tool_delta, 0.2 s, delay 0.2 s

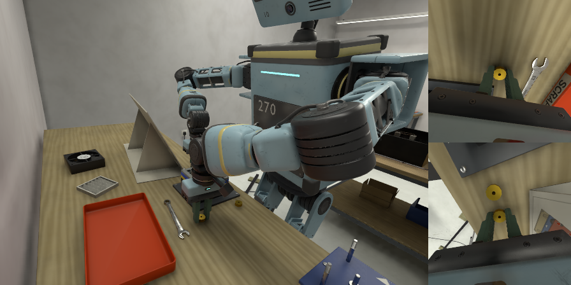R -45 418 839, 0 100 0, -87 0 -50, 22. L -4 417 517, 0 100 0, -86 0 -50, 22. Base. Camera 432, 3 34 94, 100 -8 0

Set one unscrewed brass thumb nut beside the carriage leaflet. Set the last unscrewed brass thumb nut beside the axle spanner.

R500500501500500500515 L500501501500500500515 B500500500
